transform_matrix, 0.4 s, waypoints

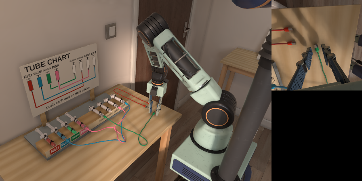R 409 -179 30, 0 1 -100, -98 -22 0, 32. Base. Camera -118 660 781, 53 -66 -53, -76 -64 4
matrix: 0.222 -0.975 -0.001 0.409 -0.975 -0.222 0.014 -0.179 -0.014 -0.003 -1.000 0.030; gripper: 0.032
base: 0.000 0.000 0.000

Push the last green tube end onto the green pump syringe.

matrix: 0.222 -0.975 0.000 0.409 -0.975 -0.222 0.014 -0.179 -0.014 -0.003 -1.000 0.019
